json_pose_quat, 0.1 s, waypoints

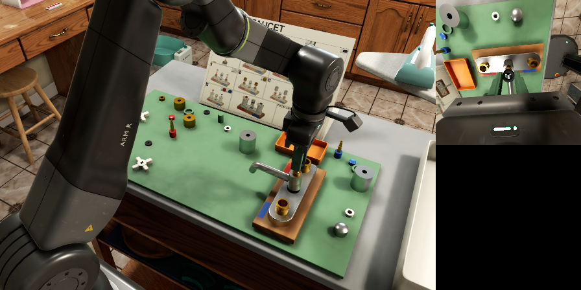R 554 -184 146, 0 1 -100, -100 -7 0, 26. Base. Camera -39 -360 715, 63 41 -66, 55 -84 0
{"arm": {"position": [0.554, -0.184, 0.146], "rotation": [0.001, -0.732, 0.681, 0.003], "gripper": 0.026}, "base": [0.000, 0.000, 0.000]}

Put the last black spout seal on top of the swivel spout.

{"arm": {"position": [0.554, -0.184, 0.141], "gripper": 0.025}}
